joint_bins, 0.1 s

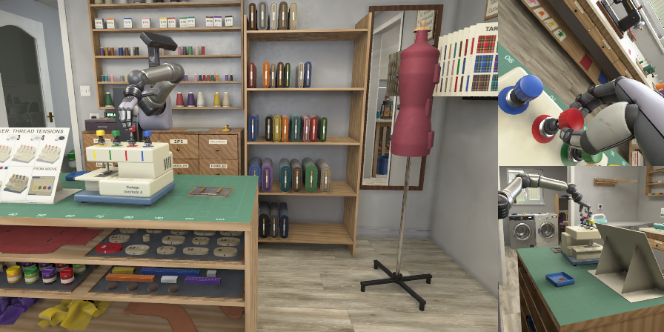R joints 128 27 -92 84 65 -43 -18, 196 -694 275, 0 0 -100, -8 -100 0, 22, tips 13 22 104, 20 57 105, 5 56 105, -8 35 50. Torso joints 792. Base. Camera 722 -1871 388, -7 98 -21, 100 8 0

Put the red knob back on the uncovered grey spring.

128 128 128 128 128 128 128 22 128 128 128 128 128 128 128 128 128 128 128 128 128 128 128 128
